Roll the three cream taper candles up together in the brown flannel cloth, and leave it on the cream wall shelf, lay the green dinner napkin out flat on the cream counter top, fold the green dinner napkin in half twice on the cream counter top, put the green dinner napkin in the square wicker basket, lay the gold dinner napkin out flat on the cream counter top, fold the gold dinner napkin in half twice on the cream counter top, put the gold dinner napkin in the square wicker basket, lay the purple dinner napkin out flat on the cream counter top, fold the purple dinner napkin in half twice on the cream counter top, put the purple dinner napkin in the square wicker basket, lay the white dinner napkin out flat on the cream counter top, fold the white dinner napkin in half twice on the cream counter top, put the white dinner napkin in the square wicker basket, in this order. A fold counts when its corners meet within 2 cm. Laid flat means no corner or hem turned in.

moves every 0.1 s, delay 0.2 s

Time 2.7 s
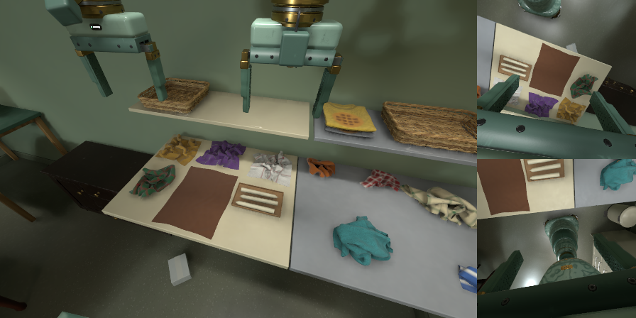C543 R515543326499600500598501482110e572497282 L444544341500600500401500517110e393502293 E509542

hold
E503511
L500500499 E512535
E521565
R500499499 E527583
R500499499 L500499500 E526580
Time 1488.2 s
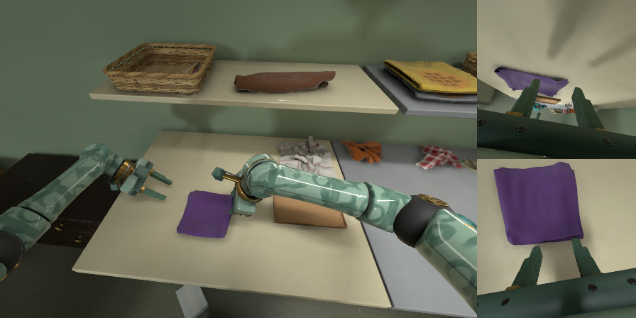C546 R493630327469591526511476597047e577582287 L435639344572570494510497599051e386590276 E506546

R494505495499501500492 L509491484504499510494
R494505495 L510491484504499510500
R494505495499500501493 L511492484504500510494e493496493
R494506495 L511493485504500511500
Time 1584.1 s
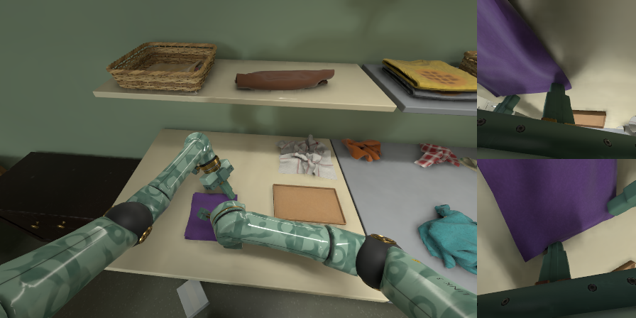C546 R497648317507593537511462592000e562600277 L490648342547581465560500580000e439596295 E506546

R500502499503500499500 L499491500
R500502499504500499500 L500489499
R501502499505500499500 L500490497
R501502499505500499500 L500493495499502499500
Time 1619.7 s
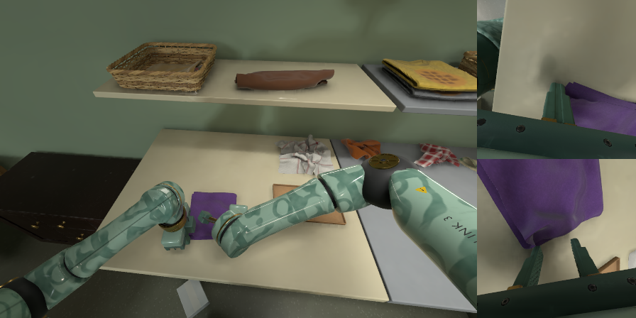C546 R497645319505587550510450586044e559566298 L456649305504600497498503600000e398607263 E506546

hold
L498502500
hold
hold
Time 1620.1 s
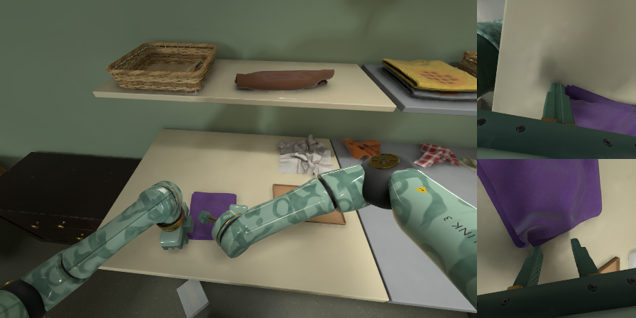C546 R497645319505587550510450586044e559566298 L455649305504600497498503600000e398607262 E506546

L498498500
L499494500
L500490500
L500487500
L500487500
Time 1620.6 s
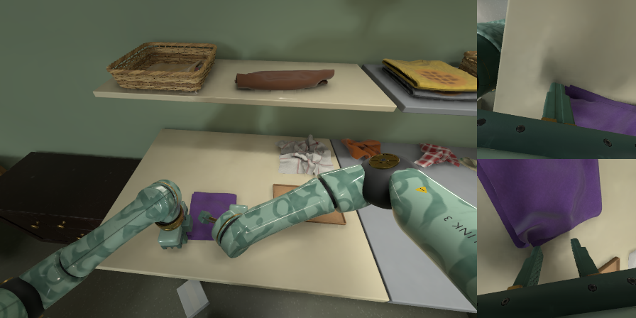C546 R497645319505587550510450586044e559566298 L454648305504600497498503600000e397606263 E506546

L501489500
L503493502500501499500
L506496505501501497500
L510498509501501496500
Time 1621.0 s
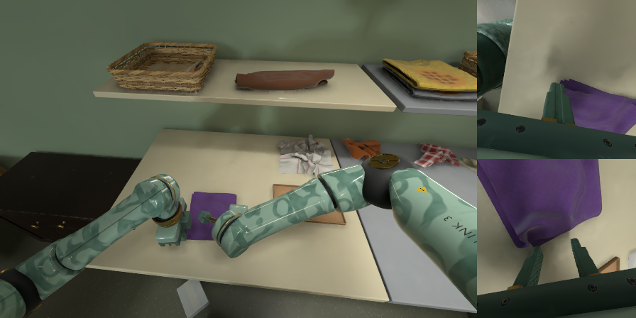C546 R497645319505587550510450586044e559566298 L455643305503600497498503600000e395604266 E506546

L512498513501502496500e513506503
L513498515501502496500
L513499514502502496500
L510499511502502497500
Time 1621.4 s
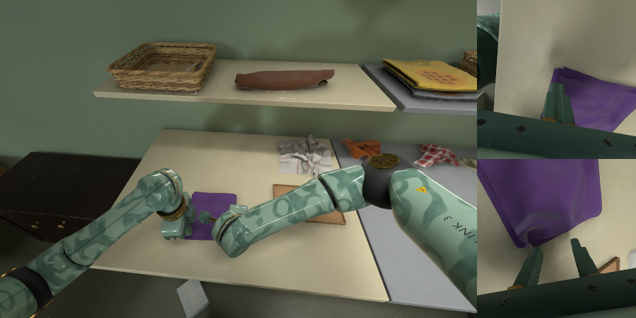C546 R497645319505587550510450586044e559566298 L459642309509600498500502600000e399605268 E506546

L507500508501501497500
L504502504
L501505502
L500508501
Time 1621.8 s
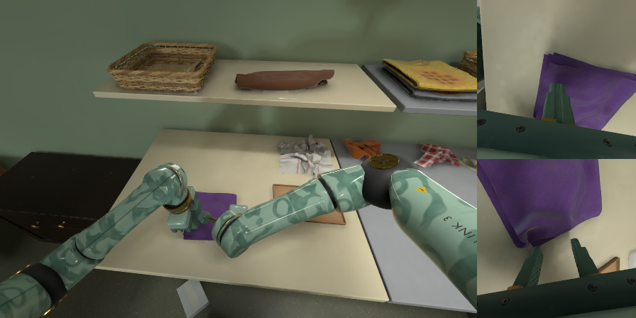C546 R497645319505587550510450586044e559566298 L463642314514599499503500600000e403607269 E506546

L500511501
L500512500
L500511500
L500509501
